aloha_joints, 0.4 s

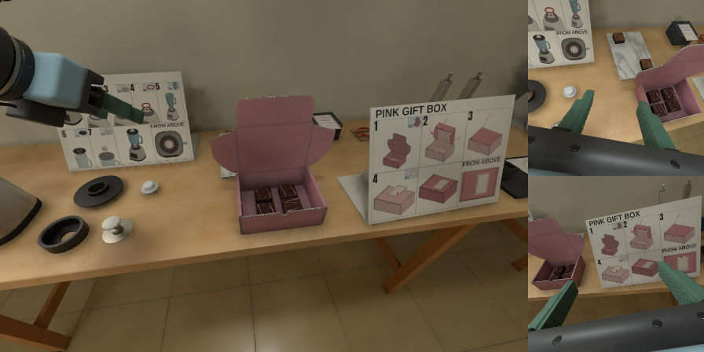R joints 19 55 72 137 -86 90 8, 350 -447 331, 88 24 -41, 27 -96 0, 110. L joints 152 62 -94 125 -97 72 52, 513 234 327, 69 -18 -71, -25 -97 1, 59. Torso joints 389. Base. Head 0 43. Camera 203 0 477, 73 0 -68, 0 -100 0
[2.645, 1.082, -1.640, 2.176, -1.695, 1.263, 0.915, 0.54, 0.338, 0.967, 1.254, 2.397, -1.499, 1.573, 0.132, 1.00, 0.389, 0.000, 0.000, 0.000, 0.001, 0.747]

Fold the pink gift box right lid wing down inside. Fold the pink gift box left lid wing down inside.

[2.539, 1.037, -1.628, 2.030, -1.568, 1.143, 0.529, 0.51, 0.424, 1.004, 1.064, 2.346, -1.381, 1.353, 0.006, 1.00, 0.388, 0.000, 0.000, 0.000, -0.002, 0.747]
